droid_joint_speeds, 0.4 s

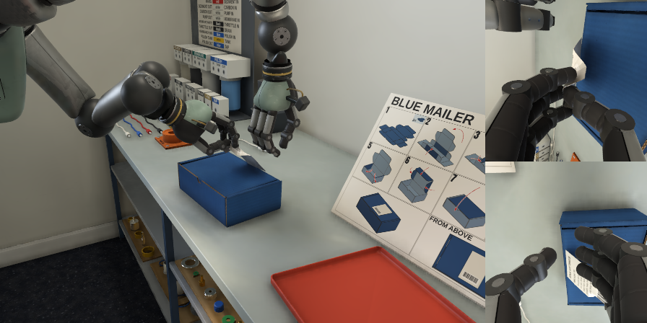R joints 108 21 -117 91 -65 14 -27, 584 -98 967, 6 6 -100, -99 -13 -7, 20, tips 0 -20 145, 23 18 146, 0 18 147, -23 18 147. L joints 29 8 -57 117 -63 -114 121, 505 -16 962, 82 11 -56, -56 -6 -83, 0, tips 0 5 144, 23 1 144, 0 -8 147, -23 2 144. Torso joints 757. Base. Camera 142 -783 1265, 43 82 -39, 89 -46 0

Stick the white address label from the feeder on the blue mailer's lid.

[-0.16, -0.44, 0.01, -0.25, 0.00, -0.15, 0.20, 0.84, 0.000, 0.000, 0.000, 0.000, 0.000, 0.000, 0.000, 0.000, 0.000, 0.000, 0.000, 0.000, 0.03, 0.09, -0.32, -0.06, -0.02, -0.02, 0.36, 1.00, 0.000, 0.000, 0.000, 0.000, 0.000, 0.000, 0.000, 0.003, -0.002, 0.000, 0.000, 0.000, 0.000, 0.000, 0.000, 0.000]
